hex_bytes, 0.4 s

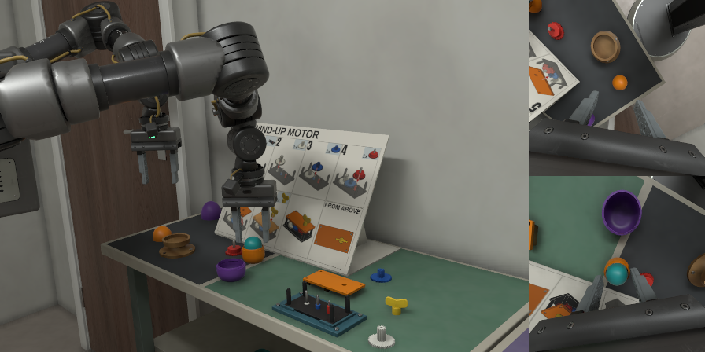R -49 412 1162, 0 100 0, -99 0 16, 49. L -271 312 1334, 0 100 0, -99 0 12, 63. Camera 1271, -1 23 97, 100 6 0

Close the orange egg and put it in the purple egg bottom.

9F76545448008008008EB78E88CCA38057F3743698
